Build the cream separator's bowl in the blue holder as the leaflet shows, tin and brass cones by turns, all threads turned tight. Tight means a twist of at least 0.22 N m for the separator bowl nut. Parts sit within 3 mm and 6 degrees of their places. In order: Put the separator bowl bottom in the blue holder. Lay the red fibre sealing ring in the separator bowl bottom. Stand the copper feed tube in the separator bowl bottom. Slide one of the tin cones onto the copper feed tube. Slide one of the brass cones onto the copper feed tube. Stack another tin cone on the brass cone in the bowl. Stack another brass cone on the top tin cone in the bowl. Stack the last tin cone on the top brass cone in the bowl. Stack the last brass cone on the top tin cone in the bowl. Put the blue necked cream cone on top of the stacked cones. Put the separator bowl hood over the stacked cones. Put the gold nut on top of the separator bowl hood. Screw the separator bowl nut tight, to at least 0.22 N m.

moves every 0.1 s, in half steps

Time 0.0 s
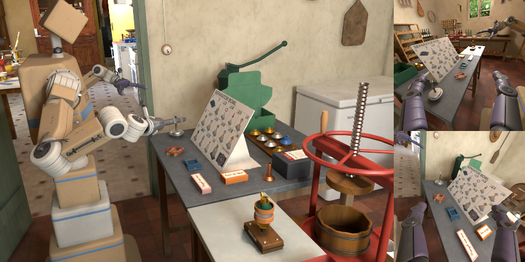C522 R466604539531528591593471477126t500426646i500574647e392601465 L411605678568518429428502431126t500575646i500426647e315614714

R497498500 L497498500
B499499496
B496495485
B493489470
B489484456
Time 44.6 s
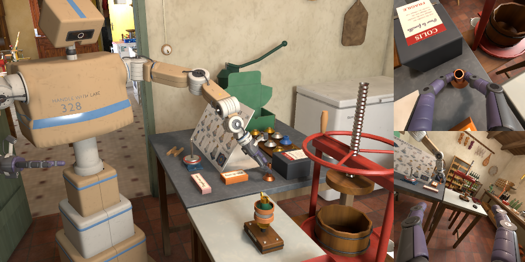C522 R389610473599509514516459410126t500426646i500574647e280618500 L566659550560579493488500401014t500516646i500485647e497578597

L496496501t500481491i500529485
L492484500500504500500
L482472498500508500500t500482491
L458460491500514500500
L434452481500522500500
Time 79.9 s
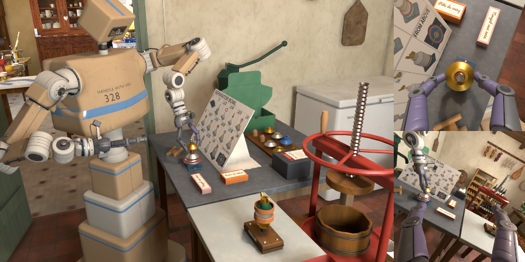C522 R443610513589509545544459420126t500426646i500574647e332618504 L488648586529590469428499431051t500535646i500467646e498550635

L499546501e506540494
L499534504e504532496
L500516503
hold
hold
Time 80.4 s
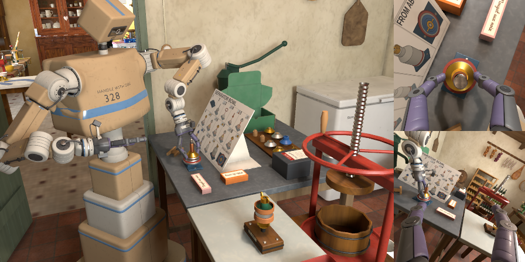C522 R443610513589509545544459420126t500426646i500574647e332618504 L488656586529590469428499431051t500535646i500467646e499557634

hold
Lt500494499i500509499
Lt500501500i500501500
Lt500502500i500498500
Lt500504500i500496500
Lt500504500i500496500
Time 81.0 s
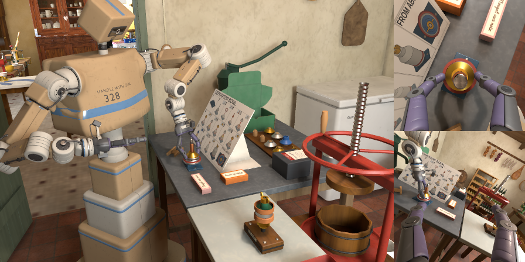C522 R443610513589509545544459420126t500426646i500574647e332618504 L488656585529590469428499431058t500538646i500464647e499556634

hold
Lt500501500i500497500
hold
L499490504t500502500i500497500
L499476504i500497500
L500450506500498500500
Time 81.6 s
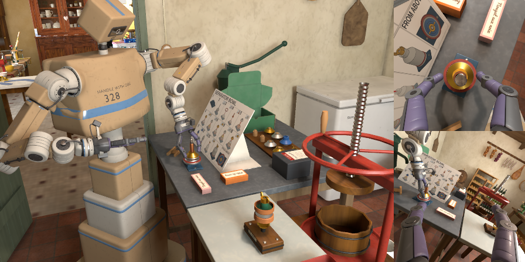C522 R443610513589509545544459420126t500426646i500574647e332618504 L488653586529590468428499431066t500542646i500459647e499555634

L500422508500494500500
L504400513499490499500
L508390520499488499500
L514390526499486499500e480410548
L521394533499484499500e477416559
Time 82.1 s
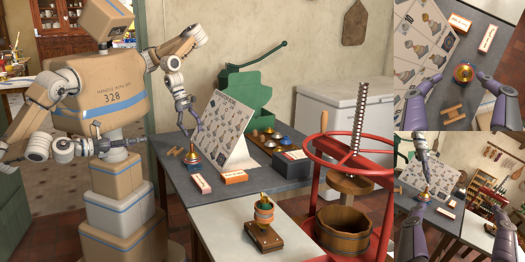C522 R443610513589508545544459420126t500426646i500574647e332618504 L490627590533590470435498424067t500542646i500459647e495535642

L531398540499482499500e478428572
L539404548500478497500
L548412557500476497500
L556422563500474497500
L565434568499472496500
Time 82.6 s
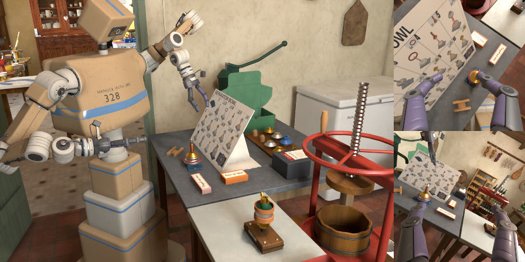C522 R443610514589509545544459420126t500426646i500574647e332618504 L502605603540588476451499413067t500542646i500459647e491521663

L569446572499472496500e487488578
L572458578499472496500e480486571
L572466578499470496500e483492562
L575474578500470494500e493506552
L575482578500472494500e500516545
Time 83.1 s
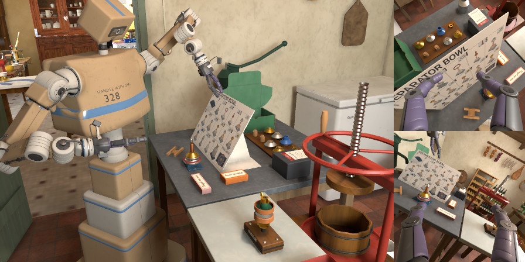C522 R443610514589509545544459420126t500426646i500574647e332618504 L522596623548587487476498403067t500542646i500459647e487519682

L576486580500472494500e503518542
L576490582500472494500e503520537
L576494585500470494500
L570500585501470496500
L569506584503472494500
